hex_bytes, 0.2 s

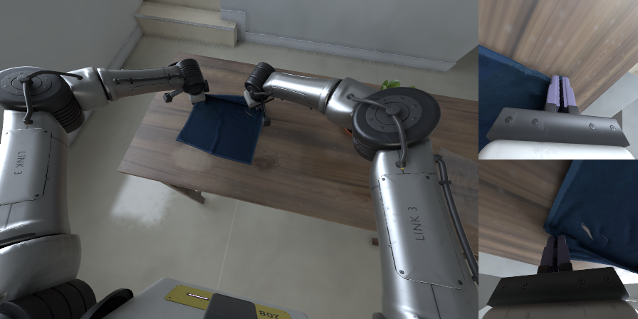R 74 540 442, 6 95 32, -92 18 -36, 4. L -166 544 489, -11 90 41, -24 -43 87, 3. Base. Camera 568, 0 93 36, 100 0 0

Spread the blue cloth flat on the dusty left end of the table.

7ED7CC8177D28317FFFED80586784C9F57FB7F4FFD800800800
